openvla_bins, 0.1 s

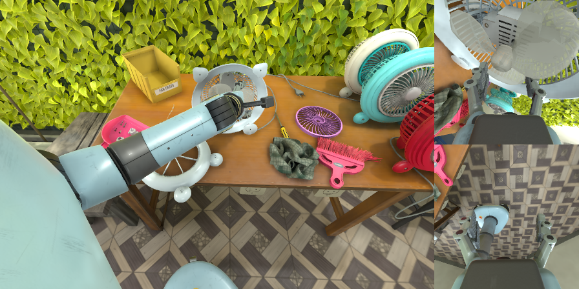R 490 137 249, 0 63 77, 68 56 -46, 104. L 85 -145 607, 37 -36 86, -13 -93 -33, 70. Camera 515, 0 -63 -77

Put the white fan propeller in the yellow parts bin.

128 128 128 128 128 128 255 129 133 120 128 128 128 133
